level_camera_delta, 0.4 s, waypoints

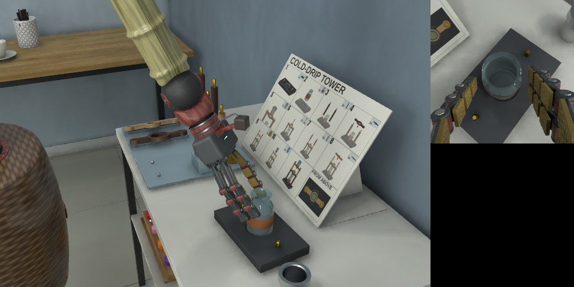R 72 572 789, 52 83 -21, -37 -1 -93, 71. Base. Camera 664, -1 48 88, 100 2 0

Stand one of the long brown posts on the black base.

R448435574500487498471 B500500500
